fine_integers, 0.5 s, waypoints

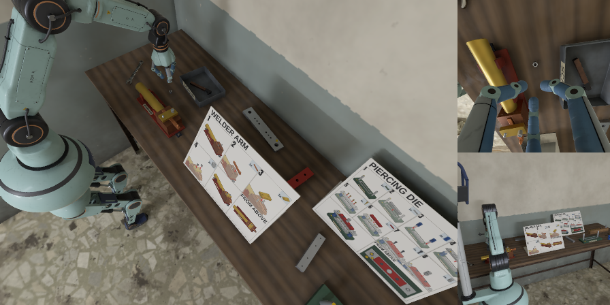R 510 61 123, -1 -1 -100, 77 -64 0, 26, tips 0 -21 146, 19 10 146, -19 11 147. Base. Camera 213 -737 930, 32 36 -88, 81 -59 6
50968,6106,12345,28447,13300,-146,2647,0,-2085,14616,1854,1031,14623,-1880,1071,14660,0,0,0

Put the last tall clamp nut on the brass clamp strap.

51536,7539,6304,18413,25506,-167,2684,0,-2115,14599,1866,1033,14618,-1922,1083,14616,10,2,2
